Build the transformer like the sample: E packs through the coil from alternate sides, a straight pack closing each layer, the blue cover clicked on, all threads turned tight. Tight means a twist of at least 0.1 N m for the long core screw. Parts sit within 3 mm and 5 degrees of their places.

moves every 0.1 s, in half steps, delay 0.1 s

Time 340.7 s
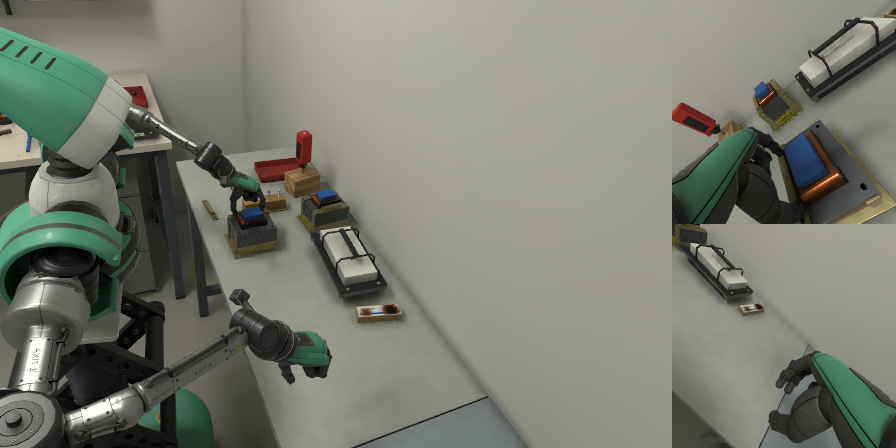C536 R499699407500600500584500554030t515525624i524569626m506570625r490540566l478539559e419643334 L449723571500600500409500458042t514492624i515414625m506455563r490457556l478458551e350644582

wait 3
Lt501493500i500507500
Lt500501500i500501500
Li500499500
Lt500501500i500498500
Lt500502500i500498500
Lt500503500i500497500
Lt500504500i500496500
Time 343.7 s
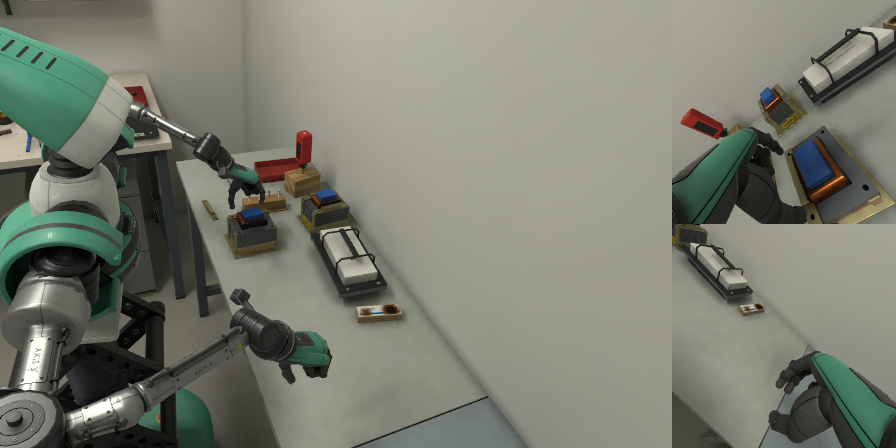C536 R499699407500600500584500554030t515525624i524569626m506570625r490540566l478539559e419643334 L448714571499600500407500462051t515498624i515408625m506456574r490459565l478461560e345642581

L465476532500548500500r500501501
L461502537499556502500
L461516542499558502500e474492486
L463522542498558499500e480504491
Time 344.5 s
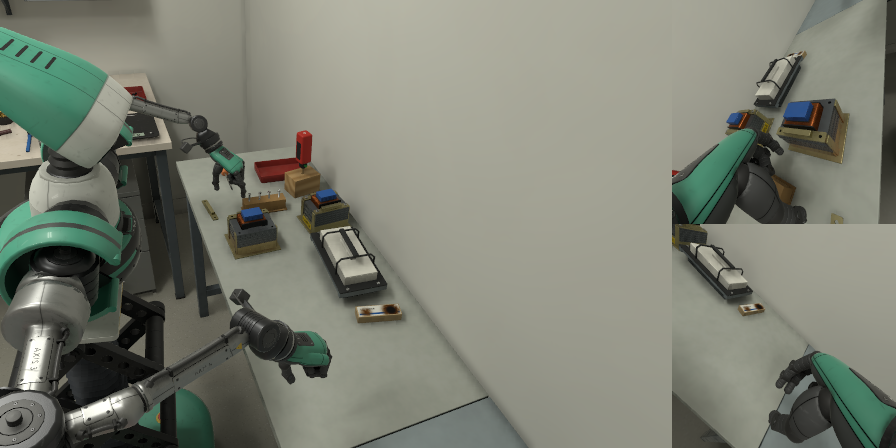C536 R499699407500600500584500554030t515525624i524569626m506570625r490540566l478539559e419643334 L431719588499600500410499543051t515498624i515408625m506456574r490460566l478461560e337641577

L458528544499568497500
L455528545500568500500
L459526541500560500500
L468520532500548500500
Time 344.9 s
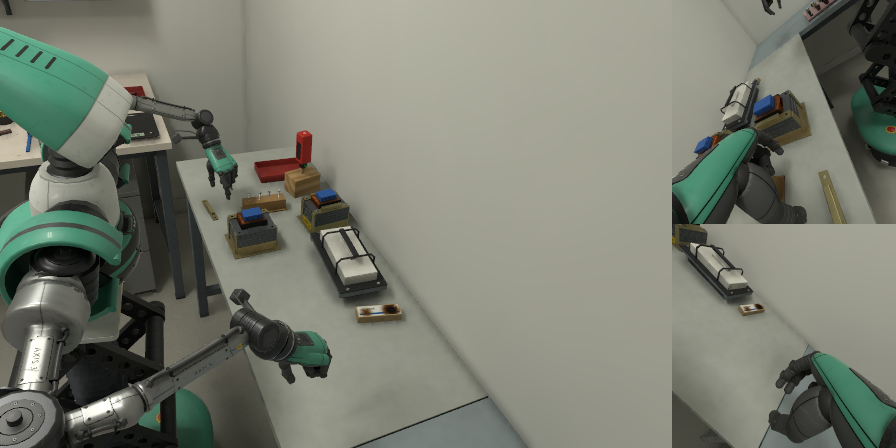C536 R499699407500600500584500554030t515525624i524569626m506570625r490540566l478539559e419643334 L422724598500600500440501580051t515498624i515408625m506456574r490460566l478461560e345644580

L479514521502532501500
L491506509502514501500
hold
hold
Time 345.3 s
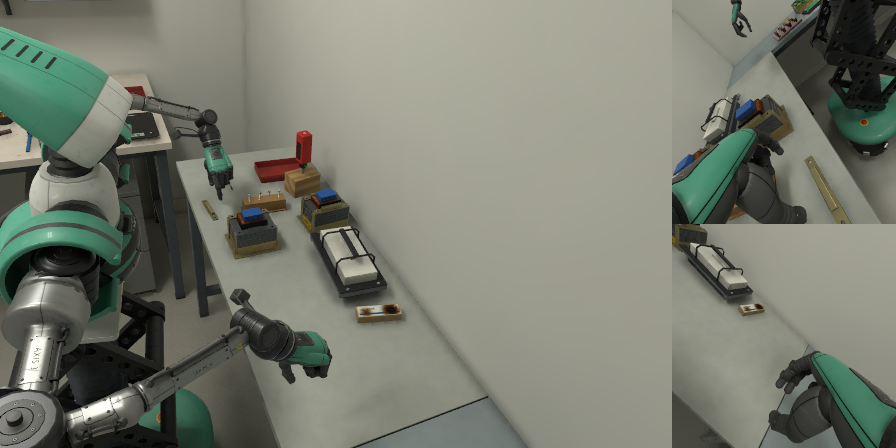C536 R499699407500600500584500554030t515525624i524569626m506570625r490540566l478539559e419643334 L419726601500600500452500588051t515498624i515408625m506456574r490460566l478461560e348645582

L492514498
L482530501500498500500
L472548503500496500500
L469558501500496500500
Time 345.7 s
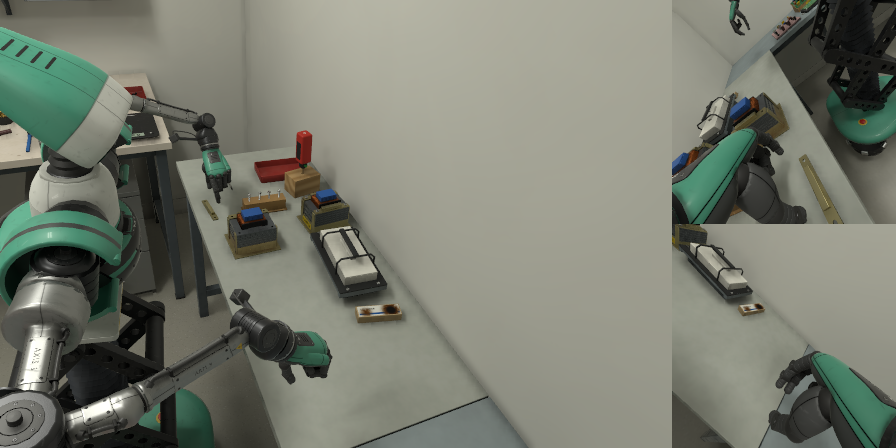C536 R499699407500600500584500554030t515525624i524569626m506570625r490540566l478539559e419643334 L415734601500600500450500587051t515498624i515408625m506456574r490460566l478461560e348645581

L476554500
L488542501
L496532500
L500526500
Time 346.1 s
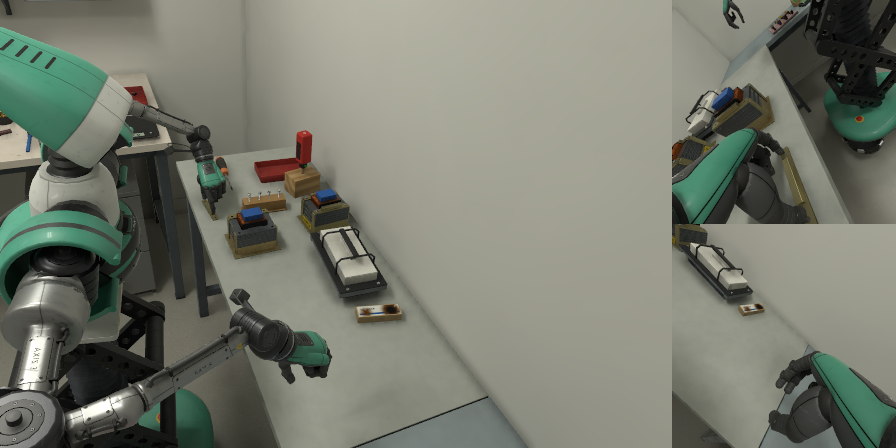C536 R499699407500600500584500554030t515525624i524569626m506570625r490540566l478539559e419643334 L412742601500600500450500587051t515498624i515408625m506456574r490460566l478461560e350646582

L500514500
hold
Lt500499500
hold
Lt500496500i500504500
Lt500491500i500510500
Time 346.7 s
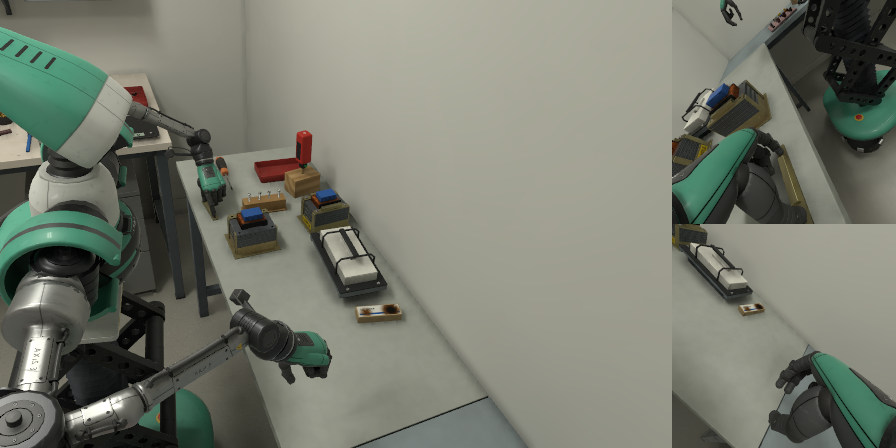C536 R499699407500600500584500554030t515525624i524569626m506570625r490540566l478539559e419643334 L412744601500600500450500586051t515498624i515409625m506456574r490460566l478461560e351647583

Lt500495500i500502500
Lt501492500i501507500r500500499l501500499
Lt501488500i501512500m500500497r500500497l501500497
Lt501484500i501516500
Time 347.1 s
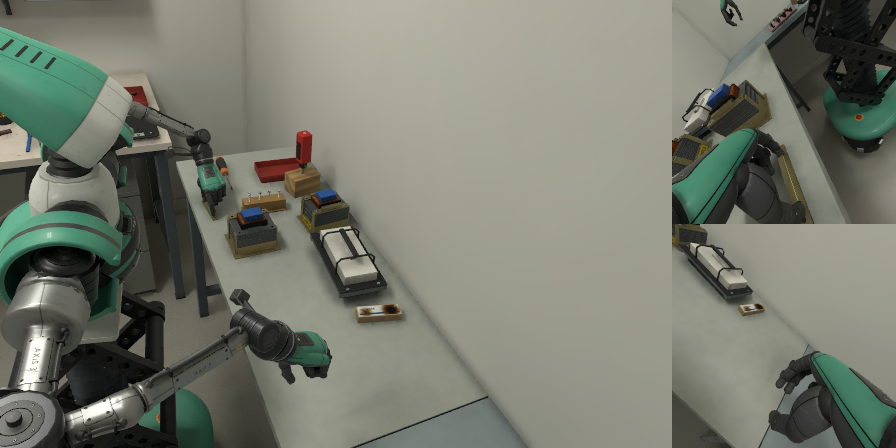C536 R499699407500600500584500554030t515525624i524569626m506570625r490540566l478539559e419643334 L413743601500600500450500586043t515493624i515414625m506456573r490460565l479461559e351647583

Lm500500497r500500497l501500497
Lt501484499i501516499m500500497r500500497
Lm500500497l500500498
Lm500500497r500500497l500500498
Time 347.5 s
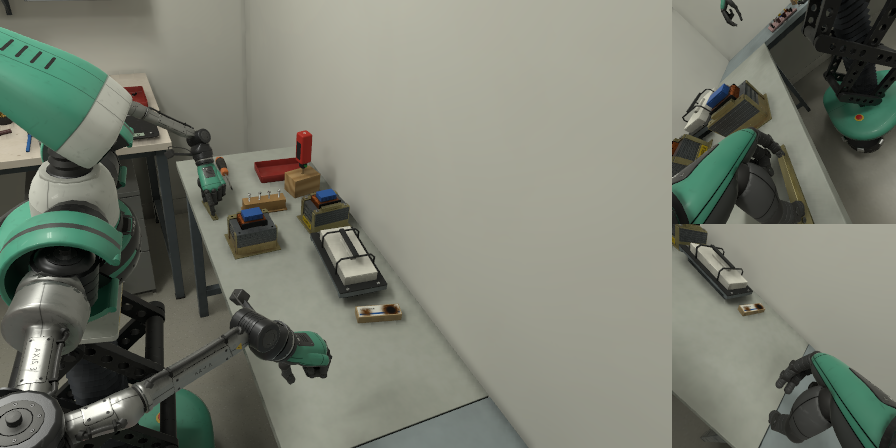C536 R499699407500600500584500554030t515525624i524569626m506570625r490540566l478539559e419643334 L413743601500600500450500587042t515492624i515414625m506456568r490460561l479461555e351647583

hold
Lm500500497r500499497l500499498
L498500499
L498486499m500500497r500499498l500499498
L501464498500496500500
